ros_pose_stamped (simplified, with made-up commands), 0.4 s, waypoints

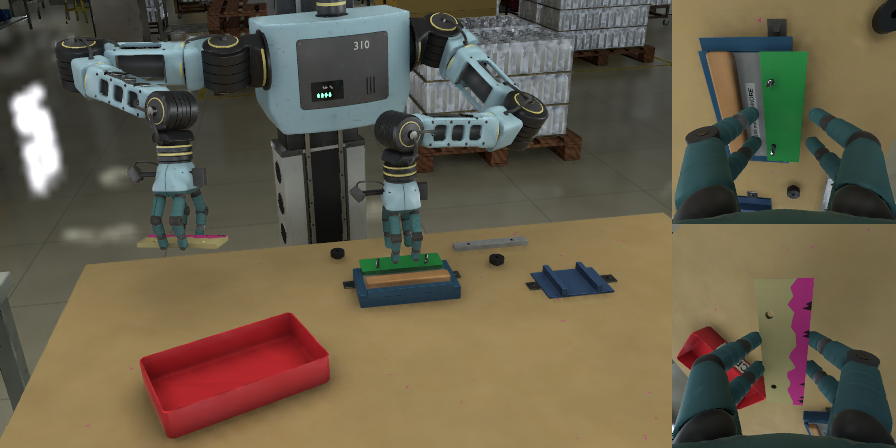R 333 -390 910, 23 -9 -97, -81 53 -24, 44, tips 18 -30 131, 19 30 131, -19 30 131, -19 -30 131. L 403 -2 843, 7 -2 -100, -97 23 -8, 51, tips 19 33 131, 19 -34 131, -19 -34 131, -19 33 131. Base. Camera 1438 -458 1412, -87 28 -42, 32 94 -5
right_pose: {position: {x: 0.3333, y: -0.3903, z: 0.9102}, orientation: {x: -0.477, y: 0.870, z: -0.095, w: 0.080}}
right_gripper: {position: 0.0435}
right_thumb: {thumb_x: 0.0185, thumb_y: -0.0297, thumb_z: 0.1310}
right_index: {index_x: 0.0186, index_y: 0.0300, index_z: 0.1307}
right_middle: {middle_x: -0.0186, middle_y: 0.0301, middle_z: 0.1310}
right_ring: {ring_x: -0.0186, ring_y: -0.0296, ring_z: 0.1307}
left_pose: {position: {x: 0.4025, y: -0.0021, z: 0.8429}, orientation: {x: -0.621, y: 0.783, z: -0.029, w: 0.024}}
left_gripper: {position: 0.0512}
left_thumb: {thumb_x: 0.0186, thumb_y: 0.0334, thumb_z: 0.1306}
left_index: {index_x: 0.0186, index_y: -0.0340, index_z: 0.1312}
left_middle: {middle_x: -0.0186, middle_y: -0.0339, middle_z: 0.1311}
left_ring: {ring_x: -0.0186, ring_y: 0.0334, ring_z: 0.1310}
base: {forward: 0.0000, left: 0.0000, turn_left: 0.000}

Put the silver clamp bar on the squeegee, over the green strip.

right_pose: {position: {x: 0.3331, y: -0.3897, z: 0.9107}, orientation: {x: -0.477, y: 0.870, z: -0.095, w: 0.080}}
right_gripper: {position: 0.0289}
right_thumb: {thumb_x: 0.0185, thumb_y: -0.0164, thumb_z: 0.1285}
right_index: {index_x: 0.0186, index_y: 0.0063, index_z: 0.1237}
right_middle: {middle_x: -0.0186, middle_y: 0.0063, middle_z: 0.1243}
right_ring: {ring_x: -0.0186, ring_y: -0.0071, ring_z: 0.1243}
left_pose: {position: {x: 0.3689, y: 0.1546, z: 0.8654}, orientation: {x: -0.624, y: 0.781, z: -0.010, w: 0.008}}
left_gripper: {position: 0.0515}
left_thumb: {thumb_x: 0.0186, thumb_y: 0.0329, thumb_z: 0.1307}
left_index: {index_x: 0.0186, index_y: -0.0342, index_z: 0.1312}
left_middle: {middle_x: -0.0186, middle_y: -0.0341, middle_z: 0.1311}
left_ring: {ring_x: -0.0186, ring_y: 0.0331, ring_z: 0.1310}
